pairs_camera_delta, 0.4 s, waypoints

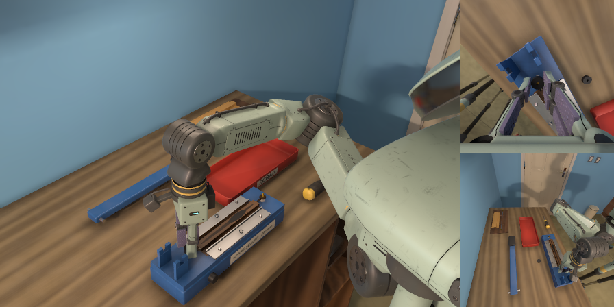R -82 184 949, -4 82 57, -28 -56 78, 23. Base. Camera 793, 4 -82 -57

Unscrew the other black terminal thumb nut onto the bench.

position x=+0 y=+1 z=+1 rotation rx=+0.3 ry=-5.3 rz=-3.7 grip=-3 | base forward=+0 left=+0 turn_left=+0.0
